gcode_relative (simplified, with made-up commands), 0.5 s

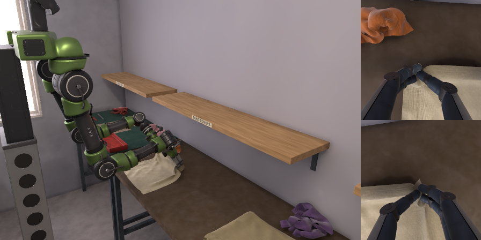R 615 -126 856, 48 -2 -88, -4 -100 0, 0, tips 0 -9 146, 12 3 147, -12 5 147. L 628 96 856, 48 -4 -88, -7 -100 0, 0, tips 0 0 144, 12 -7 147, -12 -14 143. Base. Camera -158 -1298 1607, 52 78 -33, 83 -56 0

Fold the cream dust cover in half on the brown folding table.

T1 G91 G1 X-48.8 Y3.9 Z22.2 A-0.6 B-13.9 C1.4 S0.0
T2 G91 G1 X-48.4 Y4.1 Z22.3 A-1.3 B-14.0 C-1.6 S0.0
